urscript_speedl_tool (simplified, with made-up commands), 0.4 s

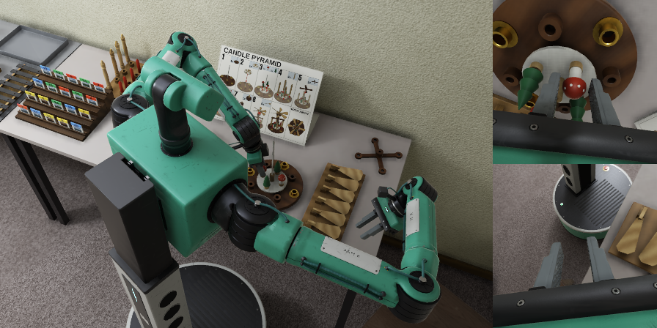R 342 1285 799, -68 72 -15, -21 0 98, 30. L 48 1395 1131, 27 96 -2, 1 2 100, 36. Base. Camera 1473, -1 77 64, 100 1 0

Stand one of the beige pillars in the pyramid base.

right: speedl(in_tool([0.000, 0.000, 0.000, 0.00, 0.00, 0.00]), a=5)
right: rq_move(186)
left: speedl(in_tool([0.001, 0.020, -0.077, -0.02, 0.00, -0.07]), a=5)
left: rq_move(173)
set_base([0.000, 0.000, 0.000])
